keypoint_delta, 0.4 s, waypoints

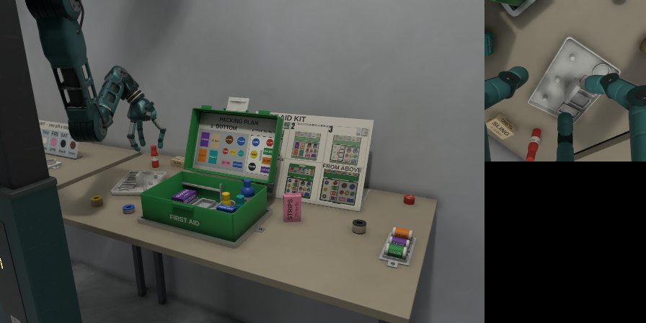R -351 410 1385, 0 100 0, -100 0 5, 61, tips 0 -52 153, 28 16 153, -27 15 152. Base. Camera 1391, -1 33 94, 100 3 0

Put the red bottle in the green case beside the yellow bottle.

R502499499494500501503500501t500500500i500500500m499501501 B500500541
